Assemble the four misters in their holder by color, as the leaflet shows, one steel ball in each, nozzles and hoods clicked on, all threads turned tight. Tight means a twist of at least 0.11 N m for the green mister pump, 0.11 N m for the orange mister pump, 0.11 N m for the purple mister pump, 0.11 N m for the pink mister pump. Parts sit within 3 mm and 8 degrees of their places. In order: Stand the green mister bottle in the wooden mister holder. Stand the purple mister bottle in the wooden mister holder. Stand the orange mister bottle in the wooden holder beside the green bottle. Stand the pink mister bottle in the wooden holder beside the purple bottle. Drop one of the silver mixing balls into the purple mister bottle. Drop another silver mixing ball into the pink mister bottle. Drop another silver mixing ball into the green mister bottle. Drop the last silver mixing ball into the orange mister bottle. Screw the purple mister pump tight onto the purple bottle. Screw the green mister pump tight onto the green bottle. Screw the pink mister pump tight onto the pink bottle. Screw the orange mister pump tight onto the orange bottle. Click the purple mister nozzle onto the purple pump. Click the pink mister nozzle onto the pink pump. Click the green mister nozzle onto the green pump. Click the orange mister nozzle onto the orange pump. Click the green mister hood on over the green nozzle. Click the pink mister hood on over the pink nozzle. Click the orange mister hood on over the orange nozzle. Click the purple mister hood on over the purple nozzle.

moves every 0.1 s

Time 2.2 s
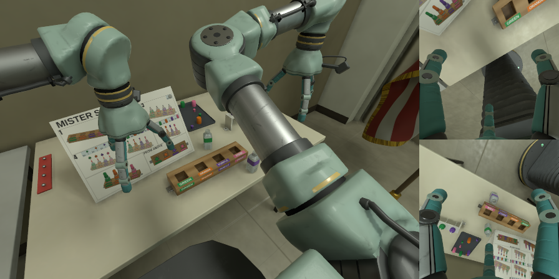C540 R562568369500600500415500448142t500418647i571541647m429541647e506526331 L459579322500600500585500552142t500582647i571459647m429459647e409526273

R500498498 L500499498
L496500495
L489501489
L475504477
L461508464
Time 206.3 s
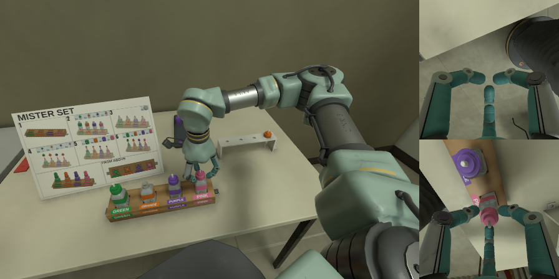C540 R494615339500600500559500581038t500473647i523513647m477514647e564547345 L392593266500600500593500535015t500516632i514492632m486492632e363551205

hold
hold
hold
R500499499500504500500t500505500i496498500m504497500
R500499499500510500500
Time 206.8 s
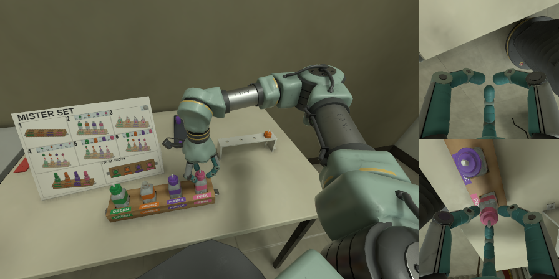C540 R494615339500600500560500580033t500475647i522512647m478513647e564547345 L392593266500600500593500535015t500516632i514492632m486492632e362551205

R501499499500529500500t500505500i496498500m505497500
R501499499500549500500m502499500
R501500499500565501500t500504499i495497498m505497498
R501500499500572500500t500507497i490495496m509494496
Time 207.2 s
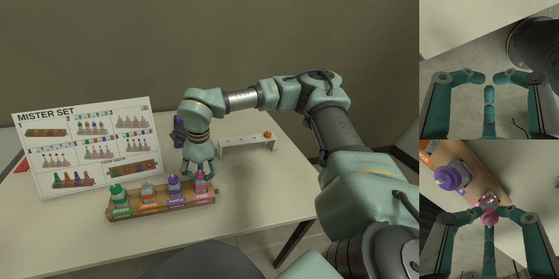C540 R494615339500600500592500539027t500479647i520511647m481511647e564549345 L392593266500600500593500535015t500516632i514492632m486492632e362551205

R501500499500574500500t500509496i487493494m512492494
R501499499500574500500i487494494
R501499499500574500500
R501499499500574500500
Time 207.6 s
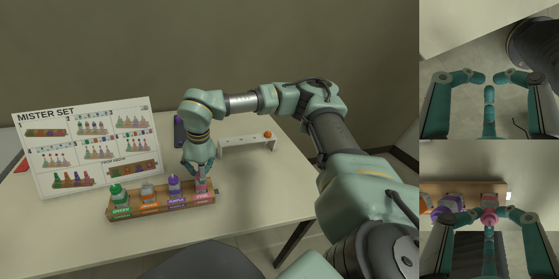C540 R494615339500600500591500459025t500480646i519510646m482510646e565554345 L392593266500600500594500535015t500516632i514492632m486492632e363551205

R501499499500574500500
R501499499500574500500e496522500
R501500499500574500500
R500500499500574500500
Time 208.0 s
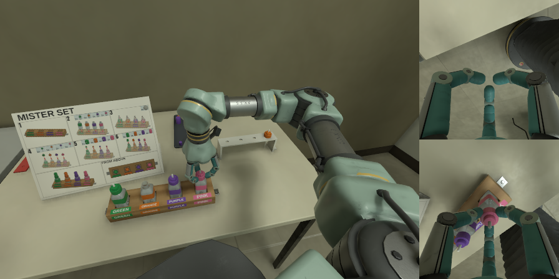C540 R494615339500600500532500405025t500480646i519510646m482510646e565560345 L392593266500600500593500535015t500516632i514492632m486492632e362551205

R500500499500574500500
R500500499500574499500
R501500499500574499500
R501500499500574500500
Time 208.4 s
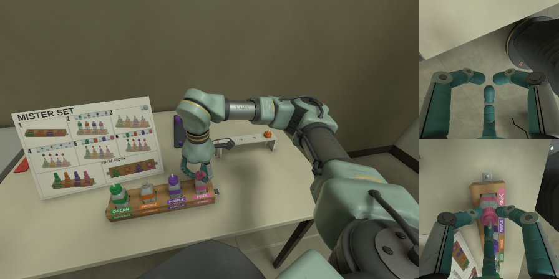C540 R494616339500600500451500413025t500480646i519510646m482510646e563566345 L392593266500600500593500535015t500516632i514492632m486492632e362551205

R501500499500574500500
R501500499500574500500i487496495m511494495
R501500499500574500500e496513499
R501500499500570500500
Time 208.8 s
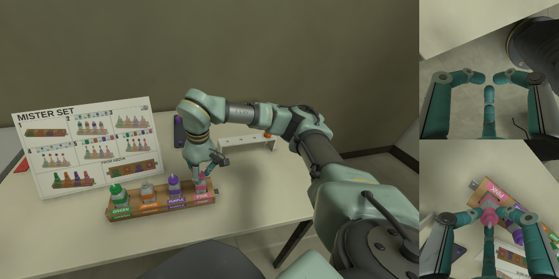C540 R494615339500600500403500477025t500480646i518511646m482510646e563572344 L392593266500600500593500535015t500516632i514492632m486492632e362551205

R500500499500551500500
hold
R500500499500510500500
hold
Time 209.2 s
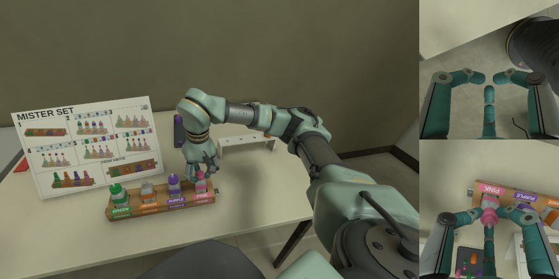C540 R494615339500600500401500511025t500480646i518511646m482510646e562574344 L392593266500600500593500535015t500516632i514492632m486492632e362551205

R501499499500500500500
hold
R501500499500498500500t500504498i494497497m506497497
R501500499500494500500t500499500i500499500m501500500
R501500499500481500500t500498500i501501500m499501500
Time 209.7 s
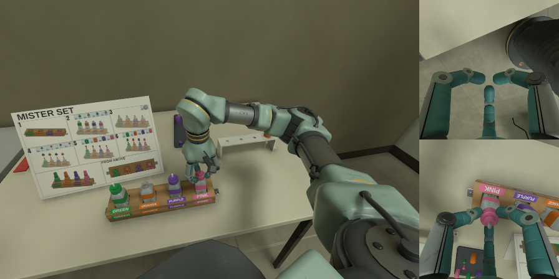C540 R494615339500600500400500509027t500479646i519511646m481511646e562573344 L392593266500600500594500535015t500516632i514492632m486492632e362551205

R501499499500461500500t500497500i502502500m498501500
R501499499500442500500t500497500i503502500m497502500
R500498500500432500500t500497500
R500498500500428500500m498502500
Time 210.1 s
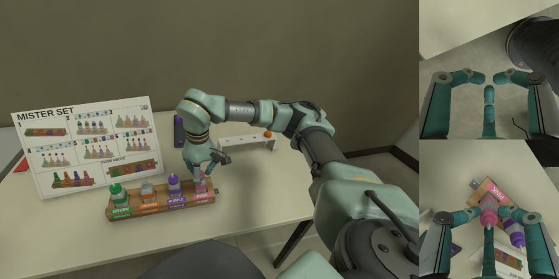C540 R494615339501600500413501450034t500475646i522513646m478512646e563569345 L392593266500600500594500535015t500516632i514492632m486492632e362551205

R500498500500428500500
R501498499500427500500t500499500m499501500
R501498499500427500500i501500500
R501499499500427500500m499500500
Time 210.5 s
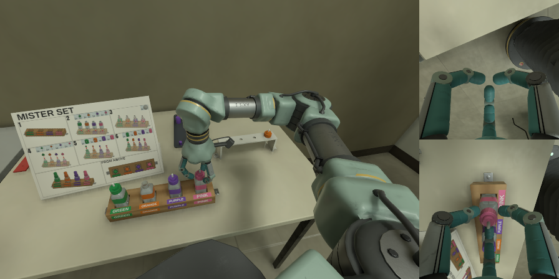C540 R494615339501600500477501403036t500474646i523513646m477513646e564563345 L392593266500600500594500535015t500516632i514492632m486492632e362551205

R501499499500427500500
R501499499500427500500t500499500
R501498499500427501500
R501498500500427501500
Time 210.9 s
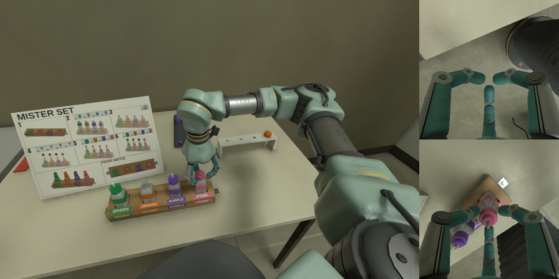C540 R494615339500600501555501417037t500473646i523513647m477513646e564557345 L392593266500600500593500535015t500516632i514492632m486492632e363551205

R501498500500428500500
R501498500500428500500
R500498499500428500500
R500498499500427500500
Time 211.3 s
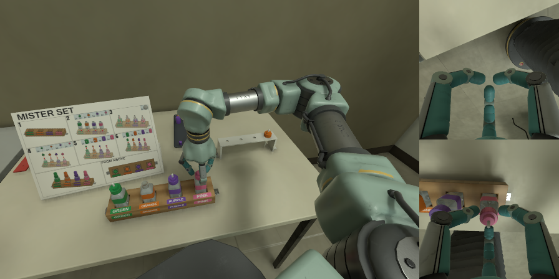C540 R494615339500600500598500482038t500473646i523513647m477513646e565552345 L392593266500600500593500535015t500516632i514492632m486492632e362551205

R501499499500427500500
R501499499500427500500
R501499500500427500500
R500498499500439500500
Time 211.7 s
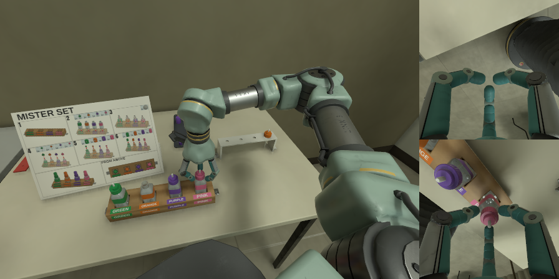C540 R494615339500600500580500560038t500473646i523513647m477513646e564548345 L392593266500600500593500535015t500516632i514492632m486492632e362551205

R500498500500461500500
hold
hold
R501499499
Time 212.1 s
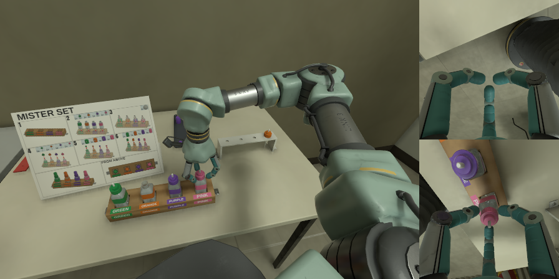C540 R494615339500600500564500577038t500473646i523513647m477513646e564546345 L392593266500600500593500535015t500516632i514492632m486492632e362551205

hold
Rt500503500i496498500m503498500
R501499499500503500500t500504500m504498500
R501499499500510500500i496498500m504498500
R501499499500529500500t500504500i496498500m504498500
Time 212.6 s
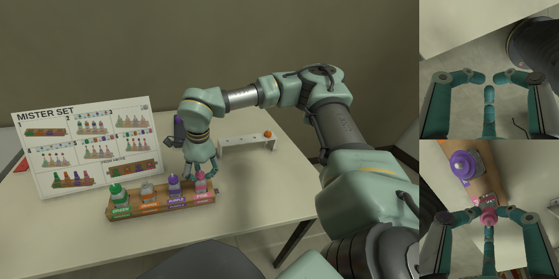C540 R494615339500600500568500573030t500477646i520511647m480511647e564546345 L392593266500600500593500535015t500516632i514492632m486492632e362551205

R501499500500549500500t500504500m504498500
R501499499500565500500t500502501i499500500m501500500
R501500499500572500500t500502499i494497497m505497497
R501500499500574500500t500506497i489494495m509493495
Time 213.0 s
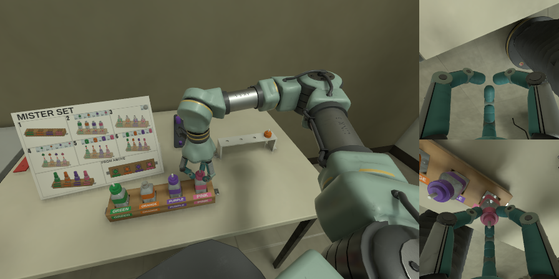C540 R494615339500600500599500514027t500478647i519510647m482511646e564549345 L392593266500600500593500535015t500516632i514492632m486492632e362551205

R501500499500574500500t500508496i486493493m512492494
R501499499500574500500
R501499499500574500500i487495494m511493495
R501499499500574500500
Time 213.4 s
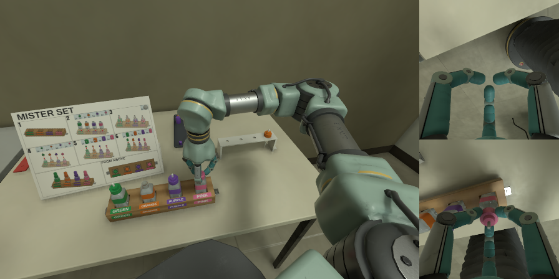C540 R494615339500600500577500436025t500479646i518509646m482511646e565555345 L392593266500600500594500535015t500516632i514492632m486492632e363551205

R500500499500574500500
R500500499500574500500
R500500499500574500500
R501499499500574499500
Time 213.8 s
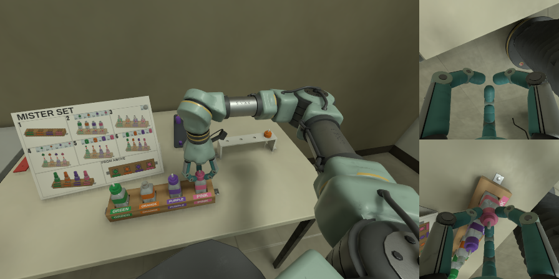C540 R494615339500600500505500400025t500479646i518509646m482511646e564560345 L392593266500600500593500535015t500516632i514492632m486492632e362551205

R501500499500574499500
R501500499500574500500
R501500499500574500500
R501500499500574500500
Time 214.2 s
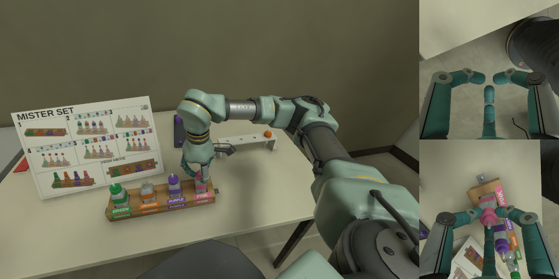C540 R494616339500600500430500429025t500479646i518509646m482511646e564566345 L392593266500600500593500535015t500516632i514492632m486492632e363551205

R500500499500574500500i487496495
R500500499500574500500
R501500499500570500500i486500495m509490495
R501500499500551500500i485502495m508488495
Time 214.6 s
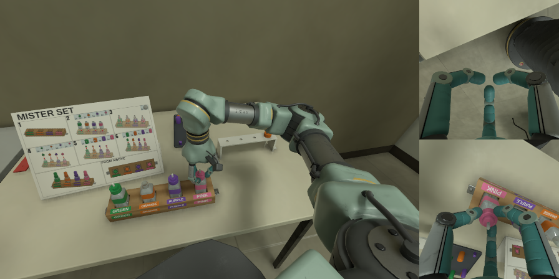C540 R494616339500600500400500501025t500479646i518507646m485515646e563572344 L392593266500600500593500535015t500516632i514492632m486492632e362551205

R501500499500529500500t500508496m506485494
R501499500i487502496m505483495
Ri487503496m504482495
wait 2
Rt500505498i494501498m504494498
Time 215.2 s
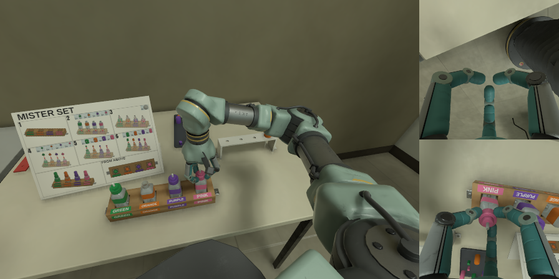C540 R494616339500600500401500517025t500478646i517507646m486516646e562574344 L392593266500600500593500535015t500516632i514492632m486492632e363551205

Rt500501500i500499500m501500500
Rt500499500i502500500m499501500
Rt500497500i502501500m497500500
Rt500496500i502502500m496500500
Rt500492500i508507500m490502500
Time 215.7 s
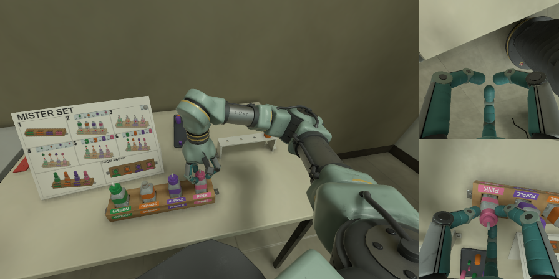C540 R494616339500600500401500517032t500474646i521508646m483517646e562574344 L392593266500600500594500535015t500516632i514492632m486492632e363551205

Rt500491500i511509500m487502500
Rm489501501
Rt500496501i505504501
Rm497499501
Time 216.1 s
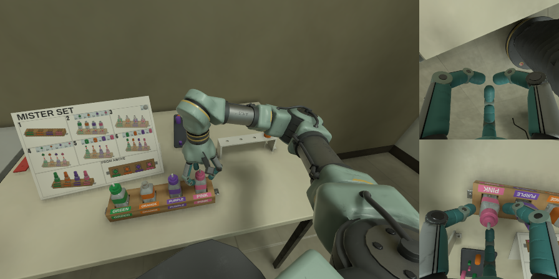C540 R494616339500600500401500517053t500466647i530516646m471518647e562574344 L392593266500600500594500535015t500516632i514492632m486492632e363551205

R501494500500496500500i500501500m499499500
R502485500500488500500i500501500
R509473507500472500500
R521462516500453500500
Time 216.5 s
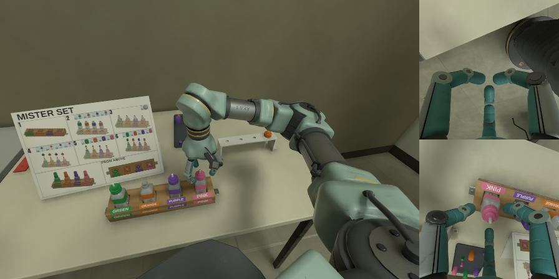C540 R495611340500600500400500500053t500465647i530517647m470517647e563570344 L392593266500600500593500535015t500516632i514492632m486492632e363551205

R533462527500439500500
R543472534500433500500
R548485539500433500500
R550495541500433500500
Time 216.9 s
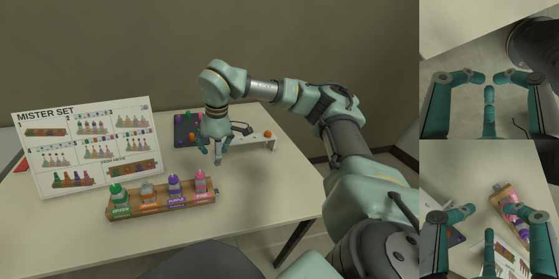C540 R508603351500600500425500434053t500465647i530517647m470517647e575557342 L392593266500600500593500535015t500516632i514492632m486492632e362551205

R550499542500434500500
R549501541500434500500
R548502540500435500500
R548502539501435500500
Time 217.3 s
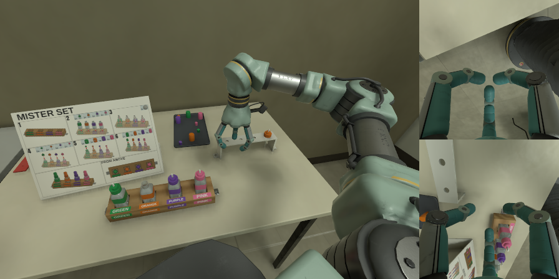C540 R524603365500600500489500401053t500465647i530517647m470517647e587553337 L392593266500600500593500535015t500516632i514492632m486492632e362551205

R548502539501436500500
R548502539501436500500
R547502539501437500500
R547502539501438500500
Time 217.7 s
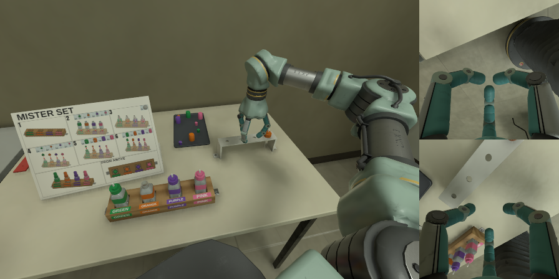C540 R539605378500600500556500417053t500465647i530517647m470517647e593550333 L392593266500600500593500535015t500516632i514492632m486492632e362551205

R546501538501438500500
R545501538500439500500
R545502537501439500500
R544505537501439500500
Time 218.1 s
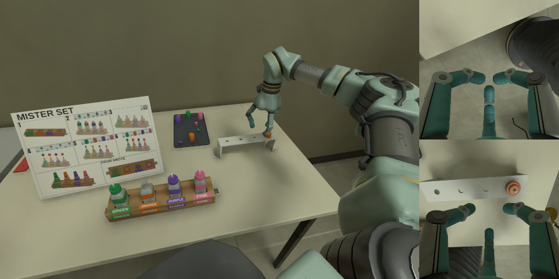C540 R554606391499600500596501471053t500465647i530517647m470517647e595549333 L392593266500600500593500535015t500516632i514492632m486492632e362551205

R541508533501443500500
R533512526501454499500
R522513517501467499500
R511509508501481499500
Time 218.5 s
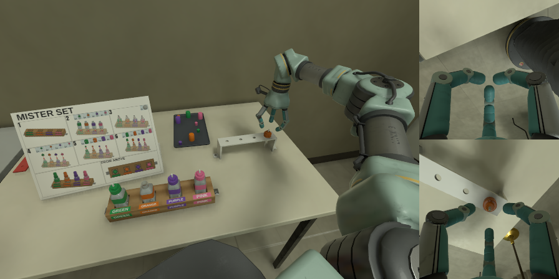C540 R564610399499600500598501520053t500465647i530517647m470517647e592549334 L392593266500600500594500535015t500516632i514492632m486492632e362551205

hold
hold
R500498499500500500500
hold
